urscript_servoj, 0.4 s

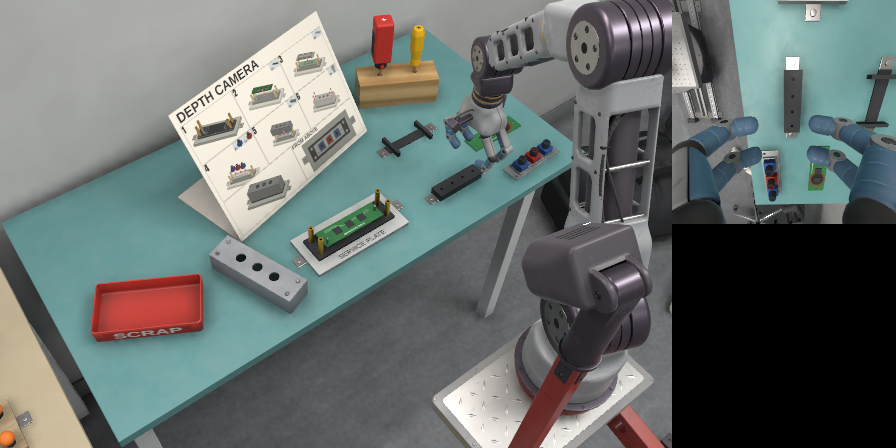R joints 22 18 118 1 43 -24, 737 -169 109, 1 1 -100, 100 2 1, 49, tips 18 -33 131, 18 33 131, -18 32 131, -18 -32 131. Torso joints 333. Camera 92 653 1150, 50 -36 -79, -59 -81 0
servoj([0.3808, 0.3181, 2.0570, 0.0213, 0.7573, -0.4177])
rq_move(156)
set_thumb([0.018, -0.033, 0.131])
set_index([0.018, 0.033, 0.131])
set_middle([-0.018, 0.032, 0.131])
set_ring([-0.018, -0.032, 0.131])
set_torso([0.333])

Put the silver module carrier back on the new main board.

servoj([0.5766, 0.3743, 1.9669, 0.0086, 0.7873, -0.6207])
rq_move(155)
set_index([0.018, 0.032, 0.131])
